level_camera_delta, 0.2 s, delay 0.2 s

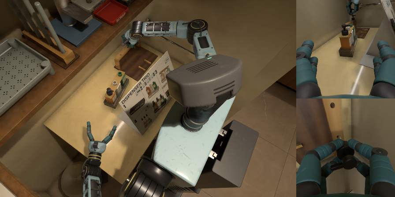R -87 908 852, -29 86 43, -68 -50 54, 6, tips 19 -11 129, 19 11 130, -19 12 130, -19 -13 130. L -200 934 291, 10 7 99, 99 13 -10, 112, tips 19 66 131, 19 -66 131, -19 -66 131, -19 66 131. Base. Camera 1099, 4 90 44, 100 -4 0

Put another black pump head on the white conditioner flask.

R498457444500500499494t499507498i500487494m500485494r500514494 L500500500 B500500500
